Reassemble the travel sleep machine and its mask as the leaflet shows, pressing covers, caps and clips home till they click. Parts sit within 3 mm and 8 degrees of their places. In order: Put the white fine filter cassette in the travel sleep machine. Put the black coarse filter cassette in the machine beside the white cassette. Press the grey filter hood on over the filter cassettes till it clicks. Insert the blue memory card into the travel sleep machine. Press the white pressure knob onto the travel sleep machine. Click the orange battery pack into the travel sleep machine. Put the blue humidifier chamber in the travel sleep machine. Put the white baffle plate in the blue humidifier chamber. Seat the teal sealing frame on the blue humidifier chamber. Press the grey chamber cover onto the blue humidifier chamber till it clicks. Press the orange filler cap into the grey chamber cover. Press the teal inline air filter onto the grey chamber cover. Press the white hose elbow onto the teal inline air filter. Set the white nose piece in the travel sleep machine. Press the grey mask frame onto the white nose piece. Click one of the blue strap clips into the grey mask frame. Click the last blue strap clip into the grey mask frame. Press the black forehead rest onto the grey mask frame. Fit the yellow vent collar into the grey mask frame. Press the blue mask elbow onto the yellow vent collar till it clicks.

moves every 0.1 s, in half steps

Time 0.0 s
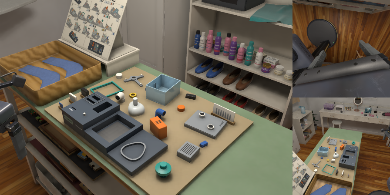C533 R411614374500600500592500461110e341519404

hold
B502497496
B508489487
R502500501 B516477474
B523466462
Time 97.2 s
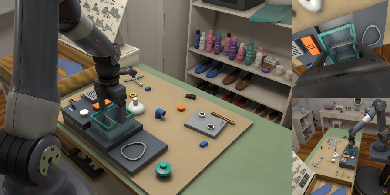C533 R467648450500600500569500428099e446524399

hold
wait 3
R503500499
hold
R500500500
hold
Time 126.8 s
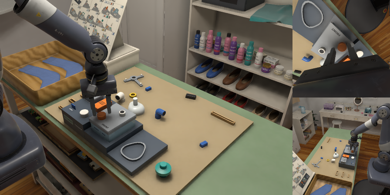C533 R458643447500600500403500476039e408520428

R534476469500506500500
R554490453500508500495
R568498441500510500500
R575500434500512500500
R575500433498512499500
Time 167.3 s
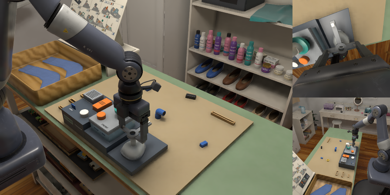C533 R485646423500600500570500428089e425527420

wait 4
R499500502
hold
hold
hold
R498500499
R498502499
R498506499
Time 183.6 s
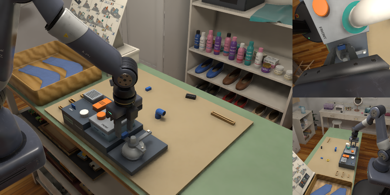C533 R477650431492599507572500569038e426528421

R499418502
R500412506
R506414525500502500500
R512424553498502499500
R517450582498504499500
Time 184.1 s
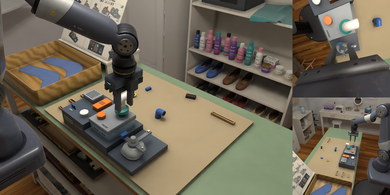C533 R479627437493600507573500569038e413522422

R522476603498504499500
R526490616497504497500
R526498616497504497500
R524506616499504497500
R524518616499504497500
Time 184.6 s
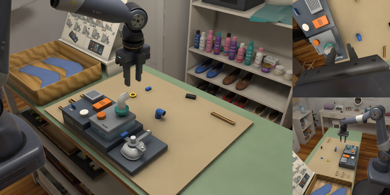C533 R486625467495600503575501566038e420526435

R526540618499504497500
R526564616499504497500
R527582615499504497500
R525588614499504497500
R526592616499504496500
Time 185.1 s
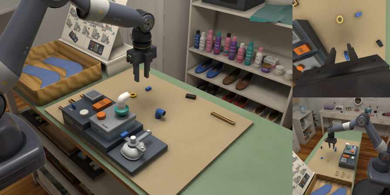C533 R493642500497600501578502563038e434543455

R525590614499504496500
R523590607499504497500
R522580592499504497500
R515556562
R508532532
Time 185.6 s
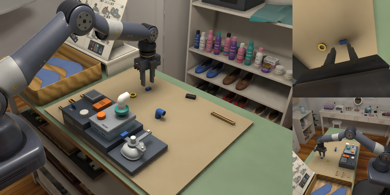C533 R498664526499600499580502560038e442570474

R505512510
hold
hold
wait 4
R499498497
hold
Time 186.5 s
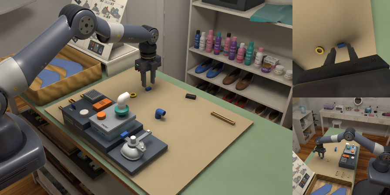C533 R499665527500600499580501560038e442573475

hold
R499502497
R499510497501502498500
R499520497
R499526497500500500500
R499524497
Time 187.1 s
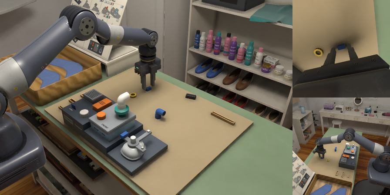C533 R499669527500600499580500560038e443574475

R501514498
hold
hold
R498498499500500500462
hold
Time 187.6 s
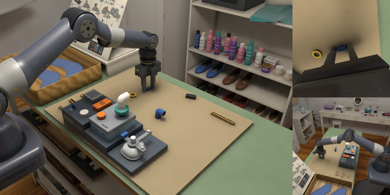C533 R499671527500600499580500560034e443576476

hold
hold
hold
hold
R499490489500506500500
R499478478500514500500
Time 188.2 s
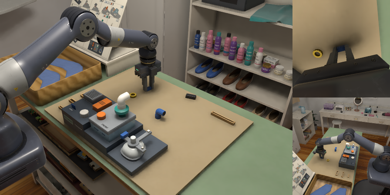C533 R499670526500600499582501557025e443575475

R496452454500534500500
R496428429500554500500
R496412410500568500500
R494412405500572500500
R493420403500574500500
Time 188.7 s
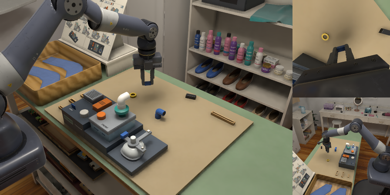C533 R498653508500600500599500512025e439553462

R494434399499576502500
R494460399499576502500
R493484401499576502500
R493494403498576499500
R493498401498576499500
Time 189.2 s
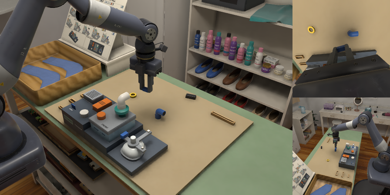C533 R496643479500600500578500438025e434539447

R495498403500574500500
R495500401500576500500
R493498403499574502500
R493498401499576502500
R493498401498576499500
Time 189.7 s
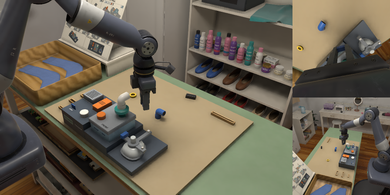C533 R494643452499600500518500402025e431533433

R493500403498574499500
R493498403500576500500
R493500403500576500500
R493502403498574499500
R493508407497572501500
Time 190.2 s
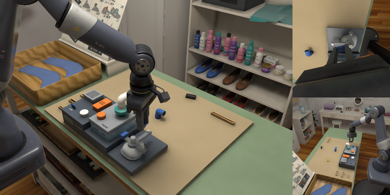C533 R492643425500600500449500414025e429529422

R496524425499558502500
R497540446500542500500
R497536472498524499500
R498524489
R498512499
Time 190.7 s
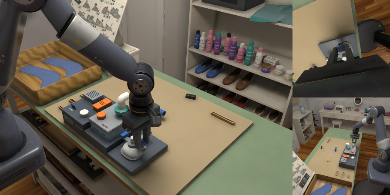C533 R492651415499600500428499431025e433532416

hold
hold
R500498500
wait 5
R497500501
hold
hold
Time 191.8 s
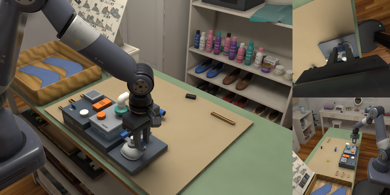C533 R492652416499600500428499431025e433532417

hold
R502502501
R501504503501498498500
R499508502
R500512500
R500514500
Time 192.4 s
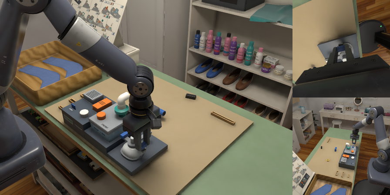C533 R492654416500600500429500430025e434533417

R498514499
R498508499
hold
hold
R497510501
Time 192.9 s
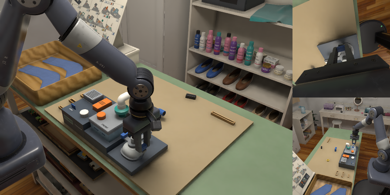C533 R492655416500600500429500430025e435534417

R495518503
R492524504501500503500
R492528506
R489530507
hold
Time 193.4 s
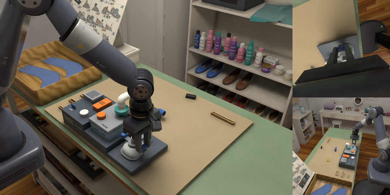C533 R492656416500600500428500430025e436534417

hold
R492520504
R493510502
R496504501
R498498499499500502500
R498494499
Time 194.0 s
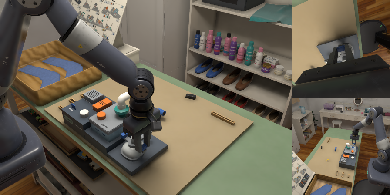C533 R492655416499600500429499430025e435534417

R498490499
hold
hold
R500498500
hold
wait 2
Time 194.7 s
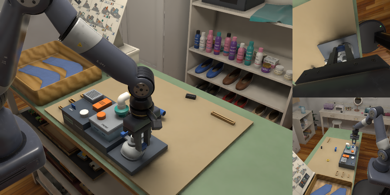C533 R492654416499600500429499430025e435533417

R497502501
R497506501
R498506499
R500504500500500500510
R500500500500500500509
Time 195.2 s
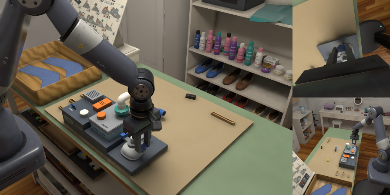C533 R492655416499600500428499430032e436534417

hold
R498500499
R498500499
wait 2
R499490502501500498522
R503478505503502499500
R511458523503508499500
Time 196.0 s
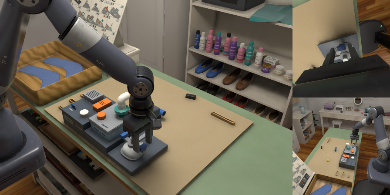C533 R492653416500600500428500430048e434533417

R523446544504516499500
R537454572509524499500
R550470591511532498500
R553488600513536498500
R556496603514538496500
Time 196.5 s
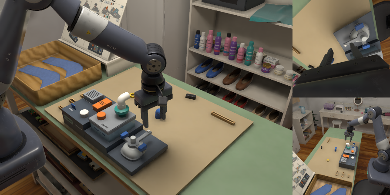C533 R503643436503600508413506450056e435534424

R556500603513536498500
R555500601515536499500
R555500601515536499500
R555500601515536501500
R555500601516536501500
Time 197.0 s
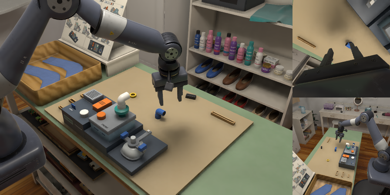C533 R518644461507598517403511480056e444543434

R557500601516536501500
R557504601516536501500
R555512601518536504500
R555534599518534504500
R555560599518534504500
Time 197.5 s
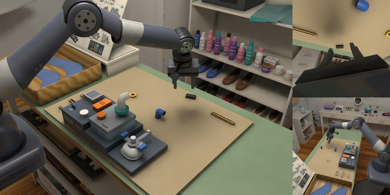C533 R535647492512595530402507519056e454561446

R552574591517532506500
R545574580515528505500
R530554554510518501500
R516530529506510500500
R506510508
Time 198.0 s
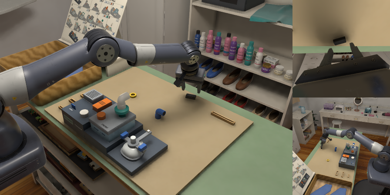C533 R545663511516592537408500540056e461587455

hold
R501498498
hold
hold
hold
hold
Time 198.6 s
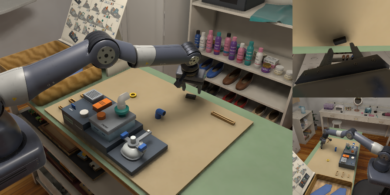C533 R545664511516591537408500540056e461588455

R497504497500502500500
R497512497
R498522499
R498530499
R498526499
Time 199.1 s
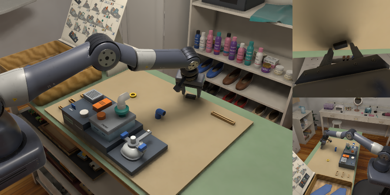C533 R545669511516592537409500541056e462590455

R499516497
hold
R498500499
R498498499500500500460
R498498499500500500460
R498498499500500500460
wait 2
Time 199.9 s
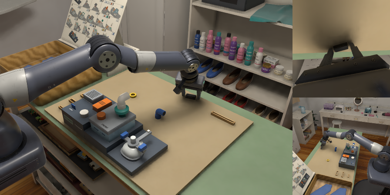C533 R545671511516592537409500541056e462592455

hold
R499498497500500500460
R499498497500500500490
R498498499500500500490
R498498499500500500490
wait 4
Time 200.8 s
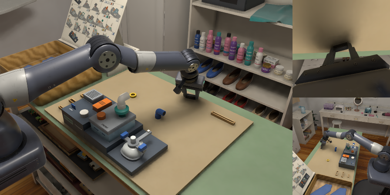C533 R545671510516592537409500541043e462592455

R494490492
R487478481500502500500
R474450458500506500500
R458428435500510500500
R448416417500512500500
